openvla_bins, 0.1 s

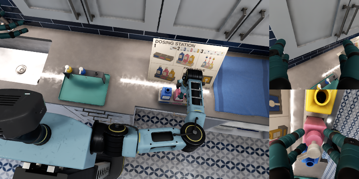R 271 11 1106, -1 32 95, 5 94 -32, 37, tips 19 -26 131, 19 27 131, -19 27 131, -19 -27 131. L -464 -269 723, 59 -65 47, 79 58 -20, 112, tips 19 66 131, 19 -66 131, -19 -66 131, -19 66 131. Base. Camera 1201, 0 -32 -95

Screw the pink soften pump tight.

128 128 128 129 115 89 84 128 128 128 128 128 128 128 128 128 128 128 128 128 128 128 128 128 128 255 128 128 128 128 128 128 128 128 128 128 128 128 128 128 128
